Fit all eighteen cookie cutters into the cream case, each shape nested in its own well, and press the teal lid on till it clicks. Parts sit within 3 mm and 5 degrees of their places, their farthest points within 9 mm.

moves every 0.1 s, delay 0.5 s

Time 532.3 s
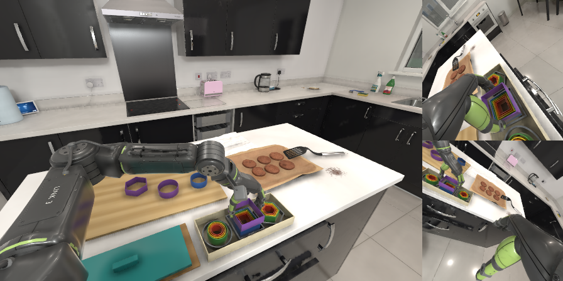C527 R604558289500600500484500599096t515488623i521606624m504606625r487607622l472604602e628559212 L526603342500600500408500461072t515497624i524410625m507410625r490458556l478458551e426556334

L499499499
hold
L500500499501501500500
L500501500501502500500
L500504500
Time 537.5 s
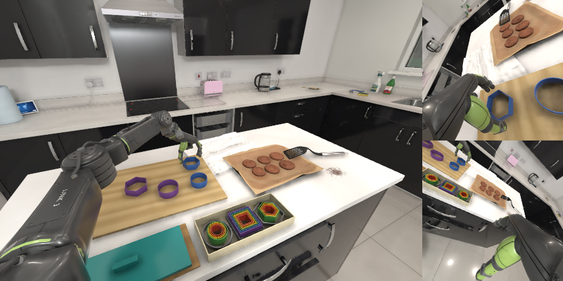C528 R604558289500600500484500599096t515488623i521606624m504606625r487607622l472604602e628559211 L478606418501600500421500438077t515499624i524407626m506407625r490460566l479461560e430560335

L501504500
L501507500501500501500
L500509499
L500508499t500490500i500510500m500511500
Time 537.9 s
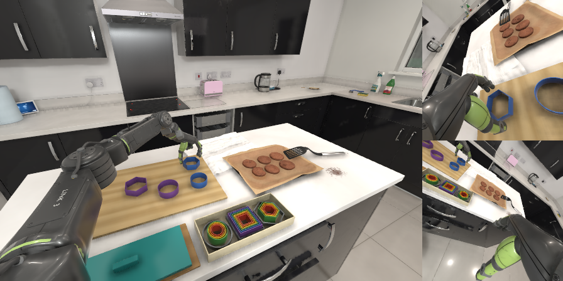C528 R604558289500600500484500599096t515488623i521606624m504606625r487607622l472604602e628559211 L478606418500600500421500438077t515499624i524407626m506407625r490460566l479461560e430560335

L500504499t500496500i500501500m500502500l500500499
L500501498t500497500i500502500m500503500
Lt500501500i500503500
Li500503500
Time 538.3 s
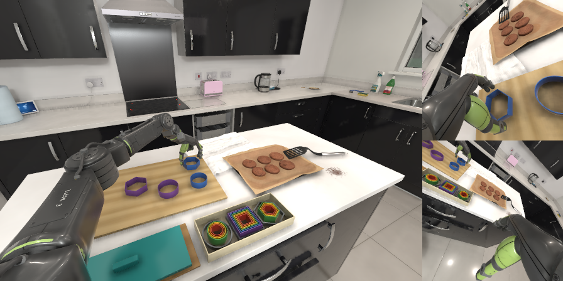C528 R604558289500600500484500599096t515488623i521606624m504606625r487607622l472604602e628559211 L478609418499600501421500438077t515499624i524407626m506407625r490460566l479461560e431561335

Lt500501500i500504500
Lt500499500i500499500
Lt500494500i500501500m500503500r500500499
Lt500490500i500503500m500505500r500500497l501500497
